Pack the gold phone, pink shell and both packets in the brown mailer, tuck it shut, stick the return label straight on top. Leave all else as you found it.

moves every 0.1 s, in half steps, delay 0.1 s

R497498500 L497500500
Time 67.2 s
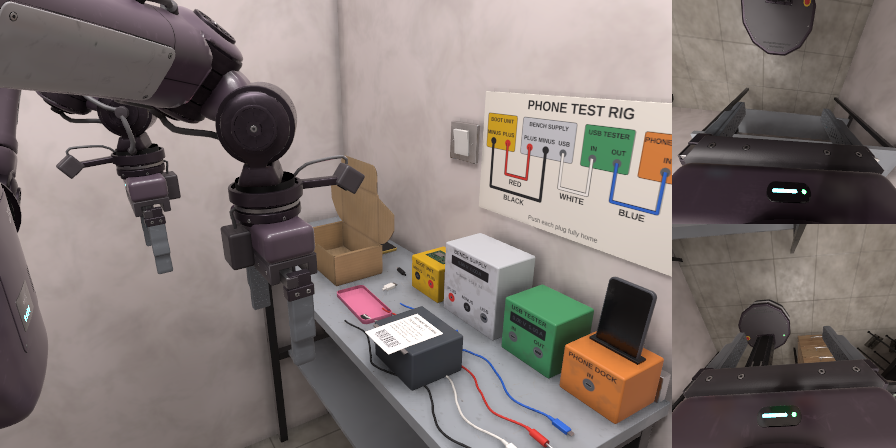C520 R482566356500600500548500412110e451487286 L429567409500600500452500588110e365479454

R497496500 L497496500
R497488500e502490504 L497488500e503490500
R497478500e503478502 L498478499e503478500
R497470500e503468502 L497470498e504468501
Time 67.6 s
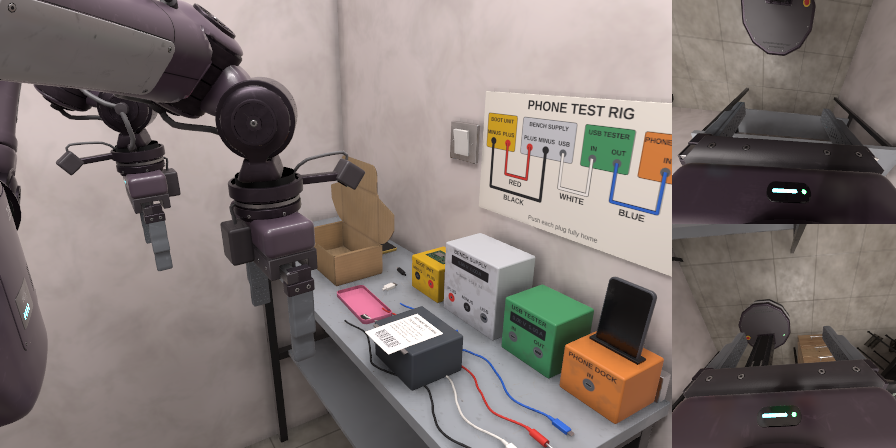C520 R482564356500600500548500412110e451486286 L429565410500600500452500588110e365478454

R496462499e500462503 L496462499e503462500
R497452498e499458504 L497454500e498460499
R498448499e496456505 L497448500e497458498
R497454500e499458504 L497454500e501460498
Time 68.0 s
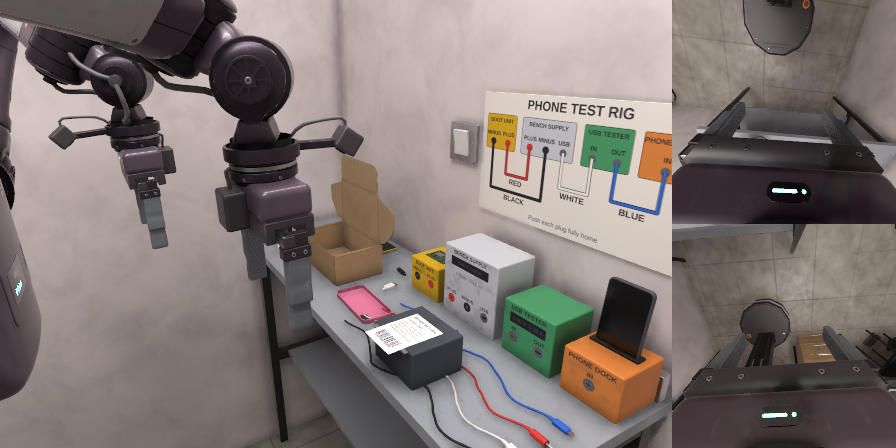C520 R482555355500600500548500412110e451478286 L429556409500600500452500588110e365470454

R497460500e502460504 L497460500e503460500
R497462500e503460502 L497462500e503460500
R497458500e502460504 L497460500e503460500
R497460500e503460502 L497462500e503460500
